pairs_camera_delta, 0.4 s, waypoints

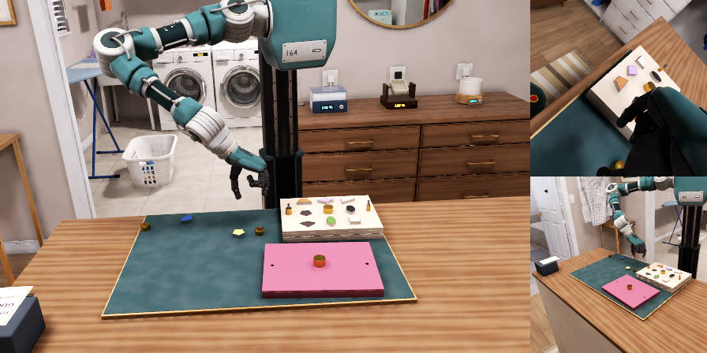R -35 42 1218, 3 92 39, 97 -12 20, 34, tips 15 13 124, 15 81 125, 6 43 74, -10 40 66, -22 39 59. Base. Camera 1495, -4 -92 -39

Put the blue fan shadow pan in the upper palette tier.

position x=-152 y=+16 z=+17 rotation rx=+0.3 ry=-1.7 rz=-1.0 thumb thumb_x=+0 thumb_y=+0 thumb_z=+0 index index_x=+0 index_y=+0 index_z=+0 middle middle_x=+0 middle_y=+0 middle_z=+0 ring ring_x=+0 ring_y=+0 ring_z=+0 little little_x=+0 little_y=+0 little_z=+0 | base forward=+0 left=+0 turn_left=+0.0
